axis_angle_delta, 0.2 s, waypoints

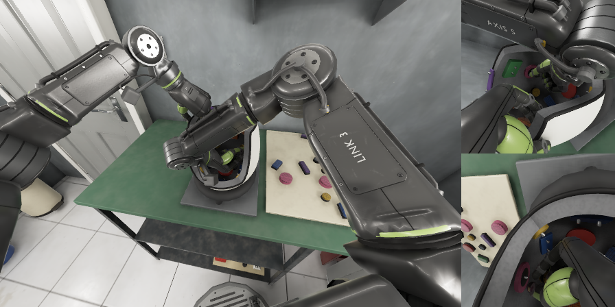R 466 -153 161, 39 -92 4, 4 -3 -100, 0, tips 15 37 124, 16 57 125, 7 43 74, -10 40 66, -21 39 60. L 532 -20 250, 42 1 -91, 46 86 23, 26, tips 12 -22 124, 24 -63 125, 5 -63 126, -10 -43 56, -22 -41 51. Base. Camera 105 -19 510, 71 -18 -68, -24 -97 0

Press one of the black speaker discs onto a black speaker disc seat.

right position: -0.1 -0.5 -0.1; thumb: 0.0 0.0 0.0; index: -0.1 0.0 0.0; middle: 0.0 0.0 0.0; ring: 0.0 0.0 0.0; little: 0.0 0.0 -0.1
left position: 0.2 0.2 -0.1; rotation: 0.67 0.10 -0.73 0.2; gripper: 1.1; thumb: 1.1 -5.5 -3.1; index: -0.4 2.5 -1.1; middle: -0.1 2.5 -1.3; ring: 0.0 0.1 0.0; little: 0.1 0.1 0.1
base: 0.0 0.0 0.0
